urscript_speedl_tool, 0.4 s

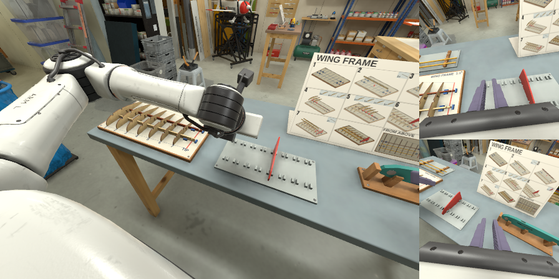R 408 252 163, 2 67 74, 100 -1 -3, 20. L 92 313 386, 29 69 66, 92 0 -40, 18. Base. Head 28 43. Camera 402, 0 68 73, 100 0 0

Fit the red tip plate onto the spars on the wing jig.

speedl(in_tool([0.000, 0.000, 0.000, 0.00, 0.00, 0.00]), a=5) # right
rq_move(216) # right
speedl(in_tool([-0.005, 0.223, -0.008, 0.00, 0.00, 0.00]), a=5) # left
rq_move(219) # left
set_base([0.000, 0.000, 0.000])
set_head([0.00, 0.00])
